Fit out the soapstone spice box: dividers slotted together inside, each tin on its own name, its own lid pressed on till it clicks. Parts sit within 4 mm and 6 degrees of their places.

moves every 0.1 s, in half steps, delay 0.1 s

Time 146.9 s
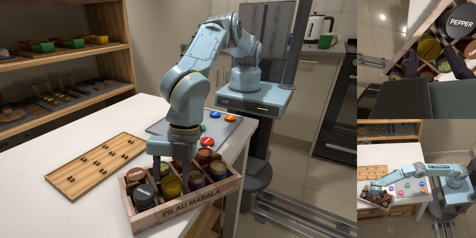C527 R503579334494597477401498517051e536510418

R521478577504500499500
R526494586
R528502596504500499503
R531508608506500499500
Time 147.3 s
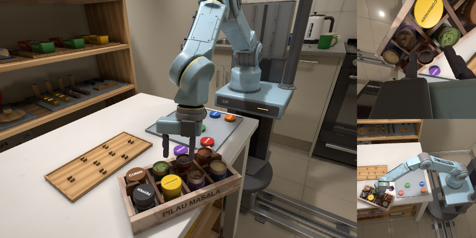C527 R507576350495597478401499517051e536490428

R536514619508500498500
R537518623507500496500
R538522627505500497500
R537526631506500499500
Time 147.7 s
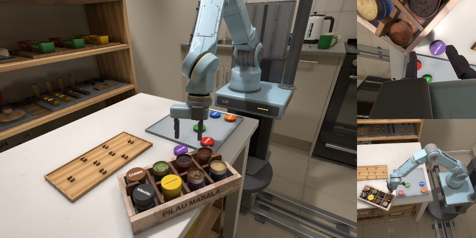C527 R515579376496598483401499517054e538475440

R538528629508500498500
R536528621508498498500
R531526608506500499500
R525520584504500499500
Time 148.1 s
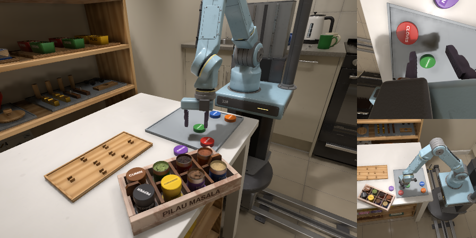C527 R523584403497599486401500517054e540465450

R515514554504500499500
R509508529
R505504511
R501502506
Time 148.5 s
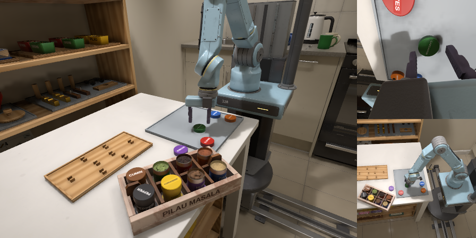C527 R526587414498599488401500517054e541463453

hold
hold
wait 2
R500512500
R498524500
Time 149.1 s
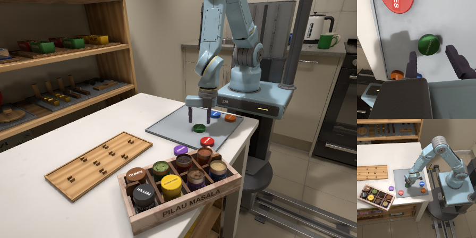C527 R526587414498599488401500517054e541463453

R498532499
R496530499498498500500
R496520501
R497510503500500500460
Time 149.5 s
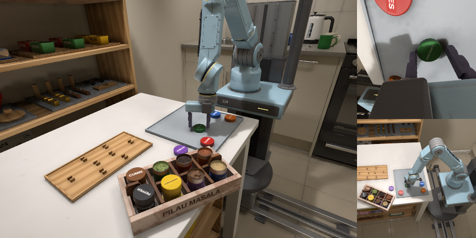C527 R526593414498599488401500516054e539467450

R498504500500500500460
R500502500500500500460
R500500500500500500460
R500500500500500500490
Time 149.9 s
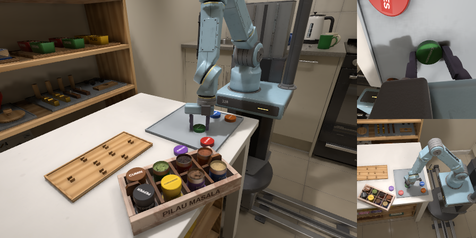C527 R525594414498599488401500516047e538468449

R500500500500500500490
R500500500500500500490
R500498500
R500492498
R496482491
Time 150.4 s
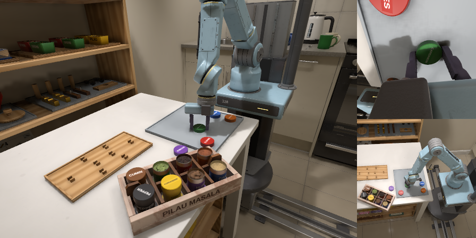C527 R525594414498599488401500516046e538468449

R491474480
R477466450
R463460418
R454460396e482522484
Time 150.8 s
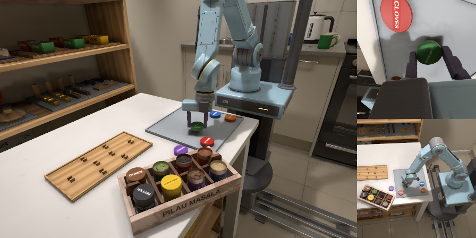C527 R521588406498599488401500516046e538466451

R448462383e479536472
R443468380e482546459
R445470378
R449474385
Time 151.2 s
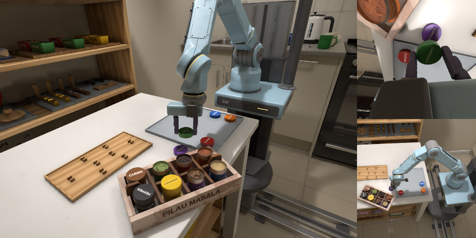C527 R510580381498599488401500516046e535473445

R453480394
R456486406
R461494417
R465496426
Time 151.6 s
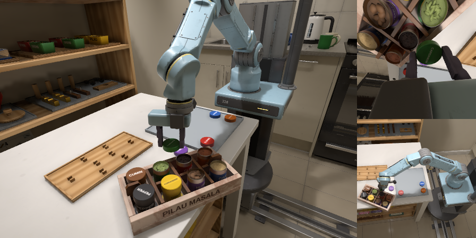C527 R500576359498599488401500516046e532487433

R473502441
R482508459
R490508478
R496506491
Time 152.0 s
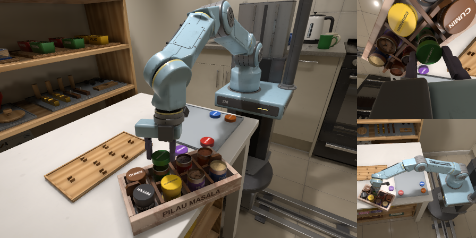C527 R495577348498599488401500516046e531502425

hold
R498502499
hold
hold
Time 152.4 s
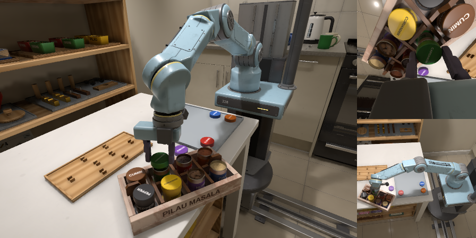C527 R495577347498599488401500516046e531504424

hold
R500508502500500498500
R503518503
R500524502
R502524500
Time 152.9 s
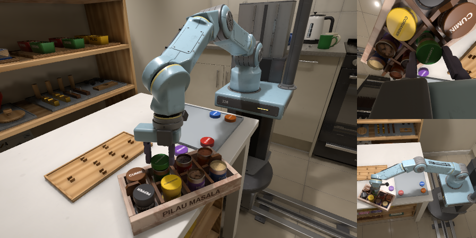C527 R495579347499599488401501516046e530505424

R500526500502500500500
R500524500
R500520500500500500500
R500522500
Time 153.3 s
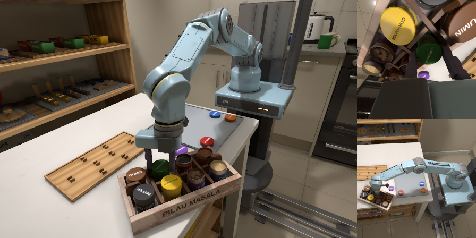C527 R495583347498599488401500516046e530507423

hold
hold
hold
R502508501501500498510
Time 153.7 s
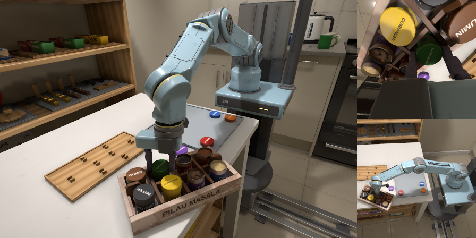C527 R495584347497599488401499516046e530507423

R502500501501500498505
R502494500
R502486500
R502478501
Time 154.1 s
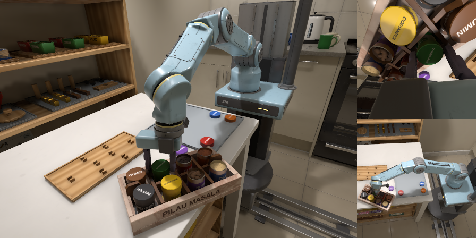C527 R495583347498599488401500516051e530507423

R504468507
R511460528502500500500
R521466550506502499503
R531486575508502498500
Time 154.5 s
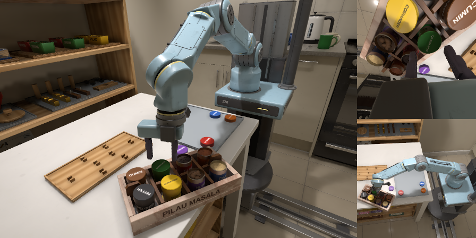C527 R497577351499599489401500516051e531500425

R537514590510500498500
R539534599512500497500
R538546594512500497500
R529552575510500498500
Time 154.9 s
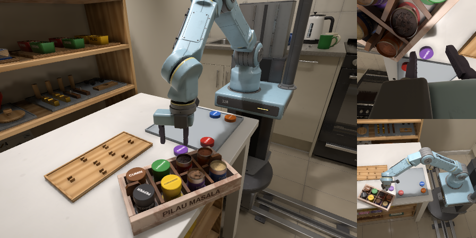C527 R505580371500600496401501517054e533485434

R518542547
R510530522
R504516509502500500500
R500508502
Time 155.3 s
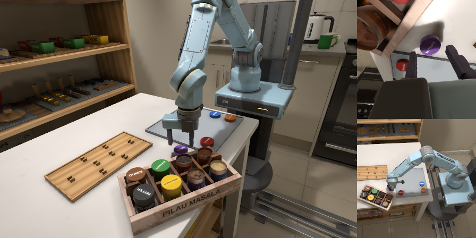C527 R509588380501600500401501517054e533483436

R500504500
hold
R500500500
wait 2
R499510504500500502500
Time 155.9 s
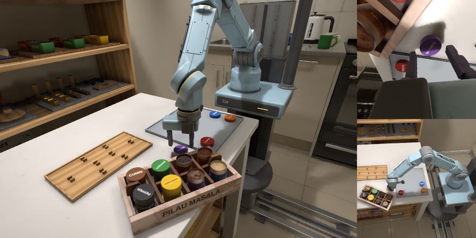C527 R509589380501600500401501517054e533483436

R498522509
R496530509500498502500
R493530506
R495522503
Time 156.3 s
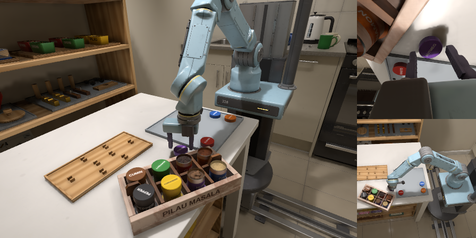C527 R508593382500600500401500517054e532485435

R496512501500500500460
R498504500500500500460
R500502500500500500460
R500500500500500500460
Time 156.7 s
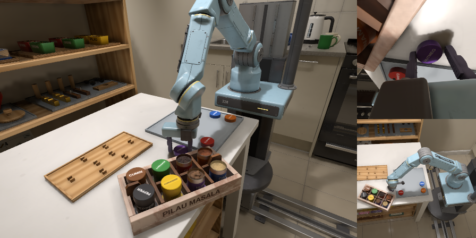C527 R507596382500600501401500516048e531487434

R500500500500500500490
R500500500500500500490
R500500500500500500490
R500496500
R500492500
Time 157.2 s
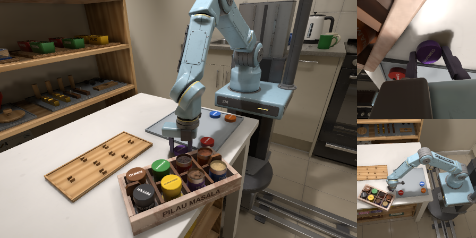C527 R507596382500600501401500516046e531487434

R502482500
R501468496
R503444481
R509424461
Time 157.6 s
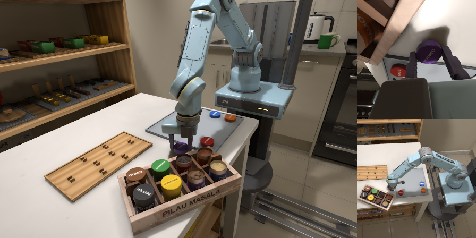C527 R508593382500600501401500516046e532485435

R516422430
R519434404500500500500
R522456389
R523476387
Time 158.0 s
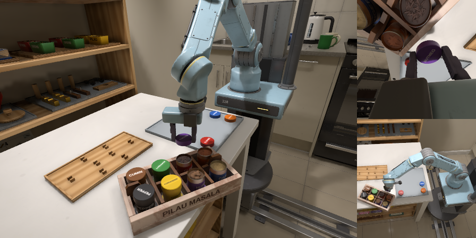C527 R510577368500600501401499516046e537483432

R521496396
R519508409
R512516433
R508520457
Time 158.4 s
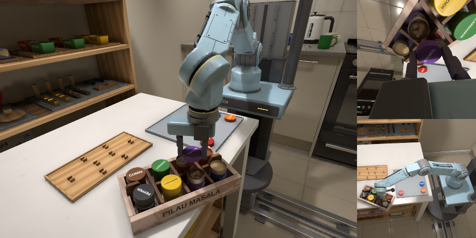C527 R515574346500600501401499516046e542500419

R503516479
R500510492
R500506498
hold
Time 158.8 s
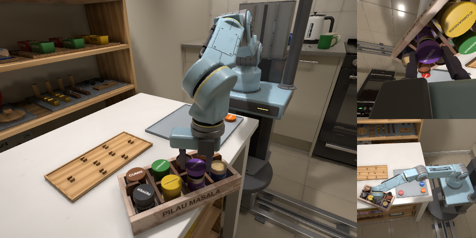C527 R516577339500600501401499516046e544509414

R500502500
hold
hold
R500508502
R500518502500500498500
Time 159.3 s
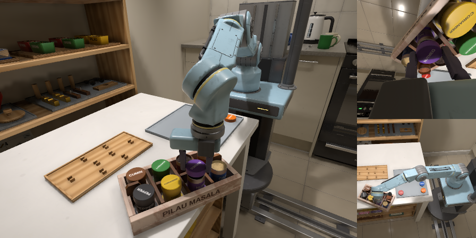C527 R516578339500600500401499516046e543509414

R500524502
R500524500
R502524500
R500524500
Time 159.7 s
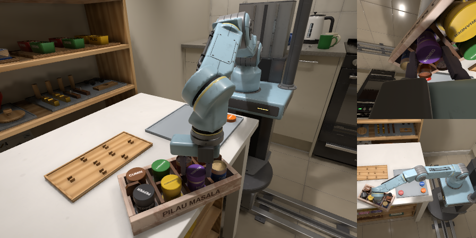C527 R516582340500600500401500516046e543510414

R500522500
R500522500
R500524500
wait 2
R502512501500500498510
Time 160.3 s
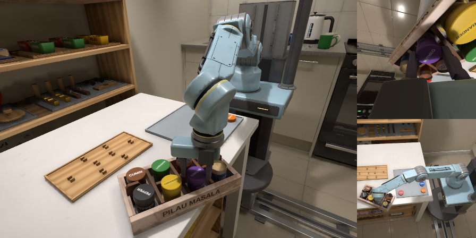C527 R516583340499600500401499517046e543511414

R502502501500500498506
R502498501
R502488500
R503480503
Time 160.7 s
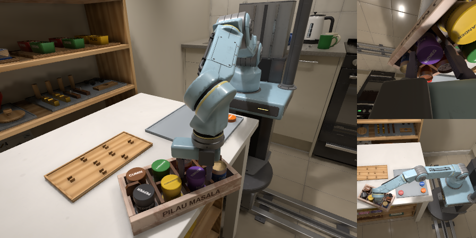C527 R516584340500600500401500517052e543510414

R505472513500498500500
R509468537500492500500
R515474560500488500500e491414546
R519480576500486500503
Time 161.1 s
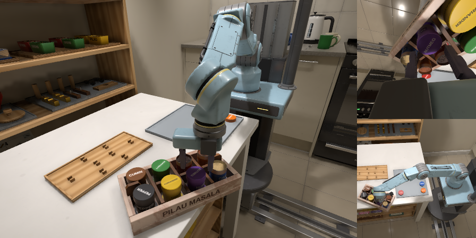C527 R518578344500600500401500514052e543501417

R524492587500484500503
R526502595502482500500
R529512606502480500500
R529522616502478500500
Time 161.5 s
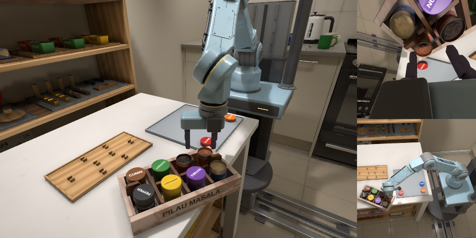C527 R523576362500600499400500502055e542483430

R530528612502478500500
R528534602502480500500
R521534575500486498500
R512530547500492498500
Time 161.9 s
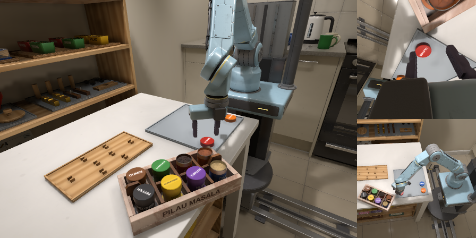C527 R529582386500600500401500486055e542471441

R506522523502496500500
R502512510
R500506502
hold
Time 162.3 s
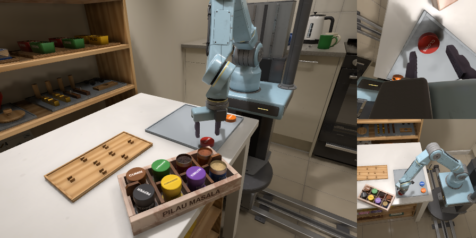C527 R530587393501600500402501482055e541471442

R500502500
hold
hold
R500502500
R500512500
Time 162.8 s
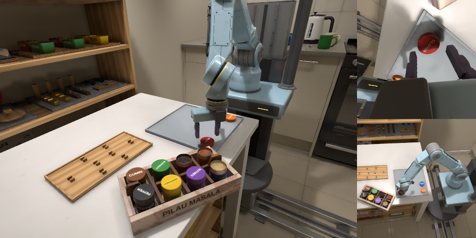C527 R530587393501600500402501482055e541471442

R500524500
R500532498499498502500
R498534499
R496522499500500500500
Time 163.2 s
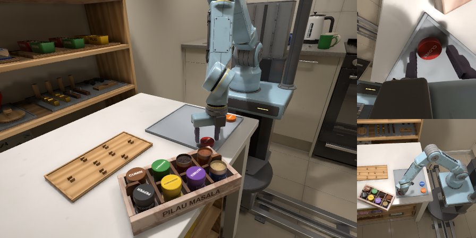C527 R530592393500600500402500481055e540474439

R496512499500500500460
R498504500500500500460
R500502500500500500460
R500500500500500500490
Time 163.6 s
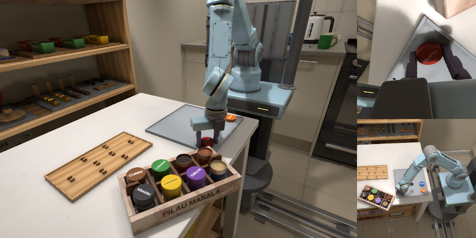C527 R530595393500600500402500481047e539476438

R500498500500500500490
R500496500500500500490
R500492500
R500478500
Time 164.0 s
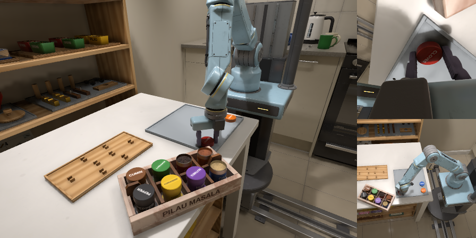C527 R530594393500600500402500481046e539476438

R496462493500502500500
R482440467500510500500
R466428436500516500500
R453436411500522500500
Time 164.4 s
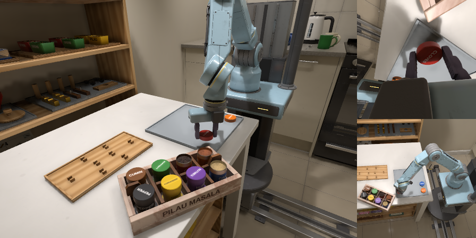C527 R527584388500600500401500486046e541472441

R445452396500528500500
R445472394500528500500
R449488403500524500500
R456500416500522500500
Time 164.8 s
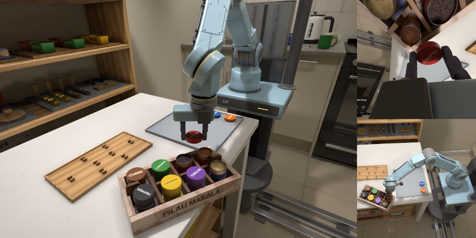C527 R516575366500600500400500506046e540480434

R468510438498516500500
R481514464498510500500
R490512484
R497508495
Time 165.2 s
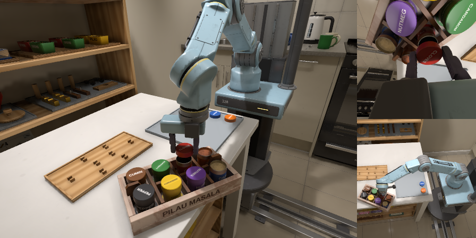C527 R510577354500600500401500516046e538493425

hold
R500502500
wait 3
R498508500
R498518500500500498500
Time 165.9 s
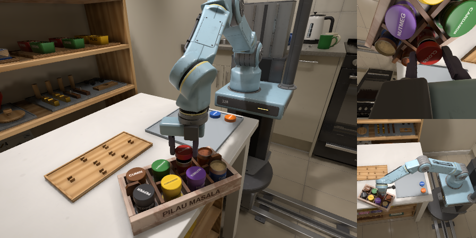C527 R509578354500600500401500516046e538495424

R500524500
R500526500
R502526500
R500526500
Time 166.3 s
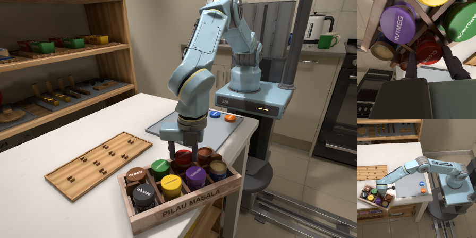C527 R509582354501600500401501516046e537497423

R500520500
R500520500
R500522500
hold
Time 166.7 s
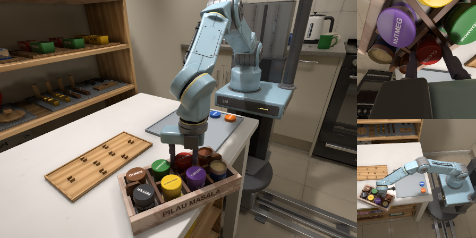C527 R509584354499600500401499516046e537498423

hold
R500510500501500498510
R502502500500500498505
R502498500500500498500
R502486500
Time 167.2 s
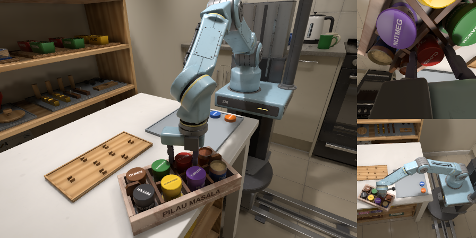C527 R510584354500600500401500516051e537498423

R502478500
R503468503
R506460517500502500500
R513460536502506500500
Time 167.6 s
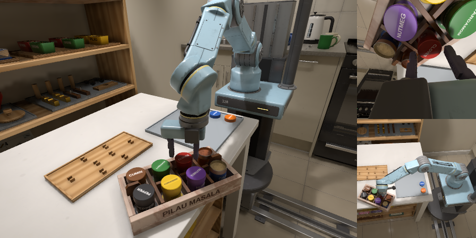C527 R510579355500600500401500517051e538495424

R527470566502510500500
R537486592504512499503e512420557
R544498611506516499500
R548508620506518499500
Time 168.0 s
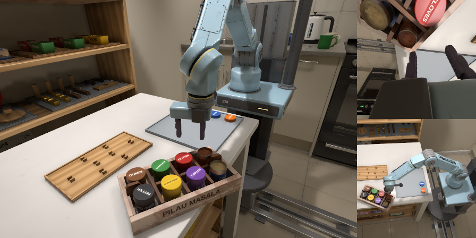C527 R516574371500600502403500525054e540481433

R551514621505518497500
R551518623505518497500
R549522622505518497500
R548524620506518499500
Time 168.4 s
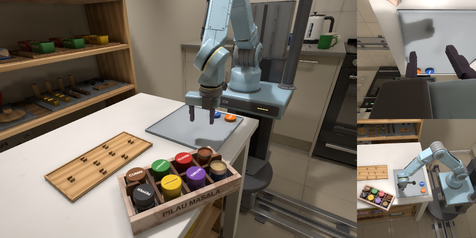C527 R527577397503600505407501538054e545466445

R548526620506518499500
R550526617505516497500
R547526614505516497500
R539524599505514497500
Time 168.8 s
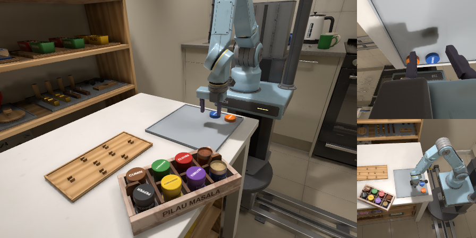C527 R538582424505600508413501550054e549459453

R531520577503512497500
R521514552503508497500
R511508528502504500500
R505504513
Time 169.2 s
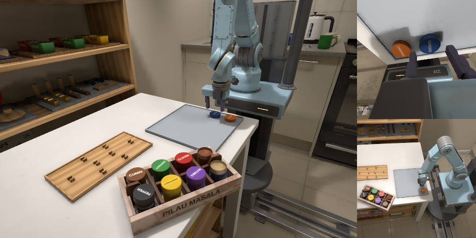C527 R544586439508599510418501557054e549457456

hold
R500500502
hold
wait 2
R500512500
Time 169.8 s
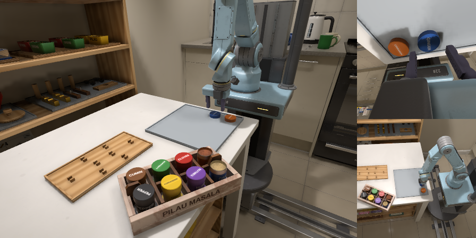C527 R544586440507599510418501557054e550457456

R499524502
R497532503
R497532503
R498524500
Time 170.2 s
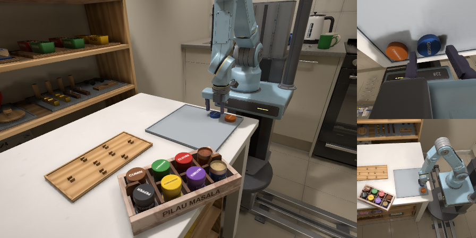C527 R544591440507599510418501557054e547460452

R498512500502500501460
R498502500500500502460
R498500500500500500460
R500500502500500500490
